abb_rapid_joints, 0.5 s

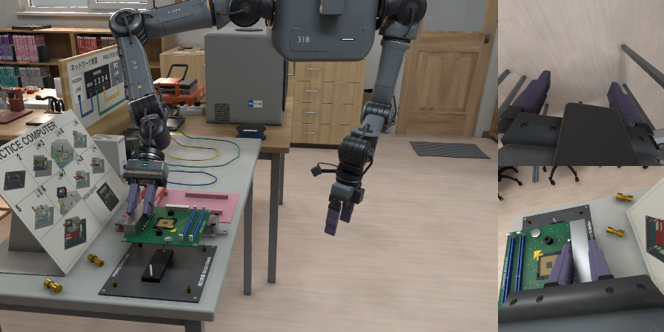R joints -5 82 -38 104 3 -27 -89, 476 -529 885, 74 -16 -66, -21 -98 0, 26. L joints 1 -7 -28 90 -6 -91 84, 389 -17 779, 1 -12 -99, 77 -63 9, 94. Torso joints 478. Base. Camera 1406 -369 1360, -92 10 -37, 10 99 1
T_ROB_R: MoveAbsJ [-5.4,82.5,-37.9,103.7,3.0,-27.3,-89.1], vmax, fine, tool0;
T_ROB_R: g_MoveTo 26.5;
T_ROB_L: MoveAbsJ [0.9,-7.3,-28.2,90.3,-5.8,-90.7,84.3], vmax, fine, tool0;
T_ROB_L: g_MoveTo 94.0;
Set_torso [478.4];
Set_base [0.0,0.0,0.0];

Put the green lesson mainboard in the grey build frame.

T_ROB_R: MoveAbsJ [7.2,68.7,-35.8,88.9,-8.5,-23.5,-97.4], vmax, fine, tool0;
T_ROB_R: g_MoveTo 0.0;
T_ROB_L: MoveAbsJ [0.9,-7.4,-28.2,90.3,-5.8,-90.7,84.3], vmax, fine, tool0;
